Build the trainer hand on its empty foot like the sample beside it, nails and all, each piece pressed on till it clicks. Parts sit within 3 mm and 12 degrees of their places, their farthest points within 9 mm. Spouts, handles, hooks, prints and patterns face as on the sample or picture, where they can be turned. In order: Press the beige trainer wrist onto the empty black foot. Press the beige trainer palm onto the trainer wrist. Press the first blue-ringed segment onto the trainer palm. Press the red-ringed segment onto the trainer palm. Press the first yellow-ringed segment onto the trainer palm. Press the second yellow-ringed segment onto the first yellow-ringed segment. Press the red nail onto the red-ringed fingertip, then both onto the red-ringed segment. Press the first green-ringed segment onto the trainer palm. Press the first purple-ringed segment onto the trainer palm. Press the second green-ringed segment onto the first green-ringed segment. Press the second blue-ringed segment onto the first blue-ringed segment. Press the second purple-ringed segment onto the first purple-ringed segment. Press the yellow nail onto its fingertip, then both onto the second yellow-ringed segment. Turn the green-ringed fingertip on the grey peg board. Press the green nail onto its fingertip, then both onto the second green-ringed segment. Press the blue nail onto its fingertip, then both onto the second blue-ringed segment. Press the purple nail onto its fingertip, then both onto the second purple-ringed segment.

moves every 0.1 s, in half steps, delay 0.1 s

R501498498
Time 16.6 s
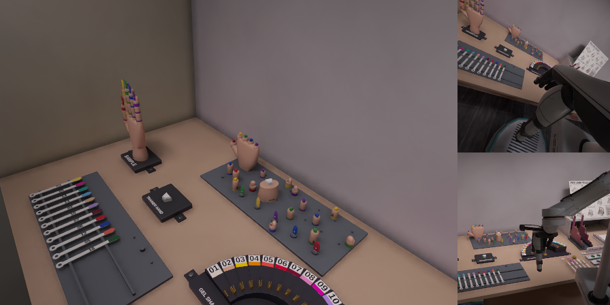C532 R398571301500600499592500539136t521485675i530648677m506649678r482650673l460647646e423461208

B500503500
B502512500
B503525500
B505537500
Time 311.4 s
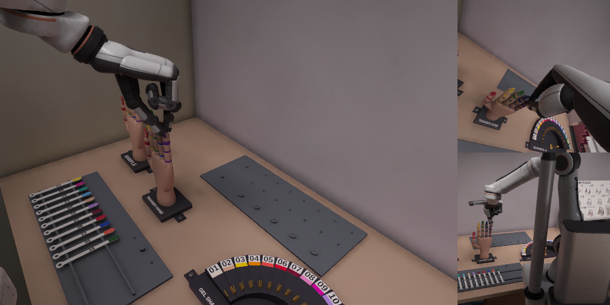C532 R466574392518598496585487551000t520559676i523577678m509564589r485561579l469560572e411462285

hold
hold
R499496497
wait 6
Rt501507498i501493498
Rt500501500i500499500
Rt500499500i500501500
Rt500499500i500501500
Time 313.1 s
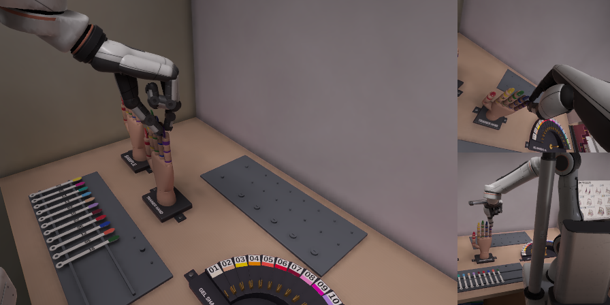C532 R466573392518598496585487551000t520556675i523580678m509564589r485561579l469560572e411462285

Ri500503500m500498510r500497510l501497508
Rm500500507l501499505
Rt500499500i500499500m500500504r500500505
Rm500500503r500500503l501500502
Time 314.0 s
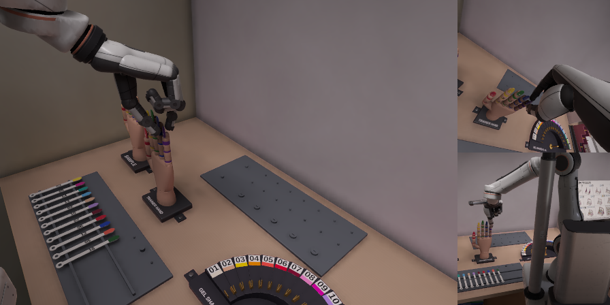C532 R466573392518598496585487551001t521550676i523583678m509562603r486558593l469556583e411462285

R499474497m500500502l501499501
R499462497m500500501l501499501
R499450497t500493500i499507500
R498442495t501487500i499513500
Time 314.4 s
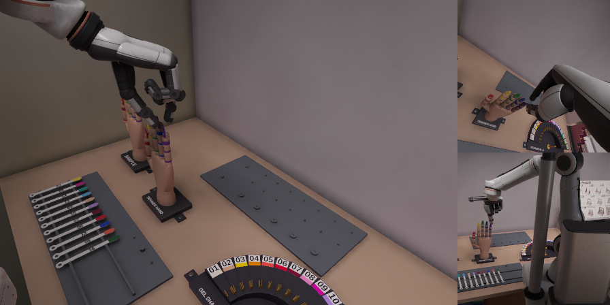C532 R466567392518598496585487551001t521550676i523583678m509562605r486558594l470555584e410462283

R493440486t501483500i499517500
R488440474t500482500i499518500
R480448462t500482500i500518500
R472462447t500487500i500513500
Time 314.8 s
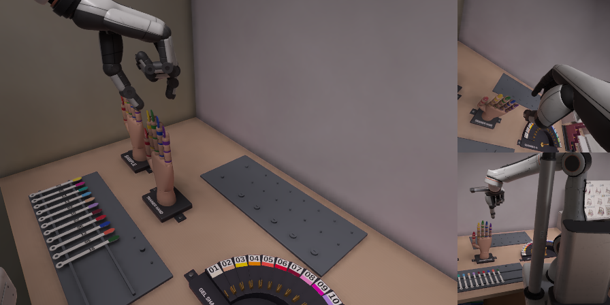C532 R464554388518598497585486551031t521530676i522603678m509562606r486558594l470555584e409461274

R466476440i500507500
R465488437
R472494447
R480498462
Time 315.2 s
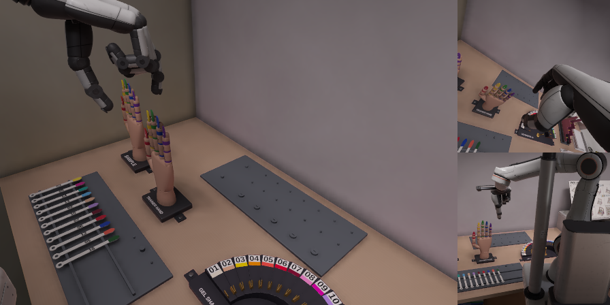C532 R457550376518598497585486551046t522520676i522613678m509562606r486558594l470555584e406461260

R489500477
hold
hold
hold
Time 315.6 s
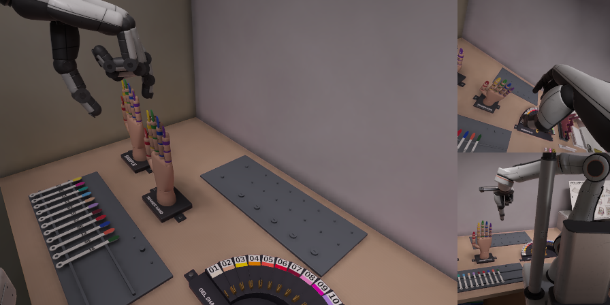C532 R455549372518598497585486551046t522520676i522613678m509562606r486558594l470555584e406462254

R501500498
hold
hold
hold
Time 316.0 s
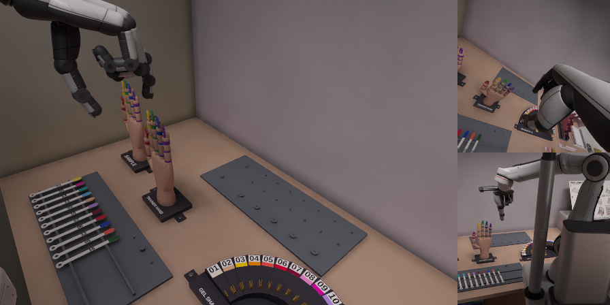C532 R455550372518598496585487551046t522520676i522613678m509562606r486558594l470555584e406462254

hold
hold
hold
hold
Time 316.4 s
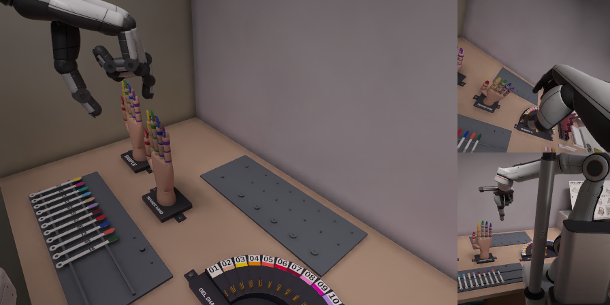C532 R455550372518598496585487551046t522520676i522613678m509562606r486558594l470555584e406462254

done
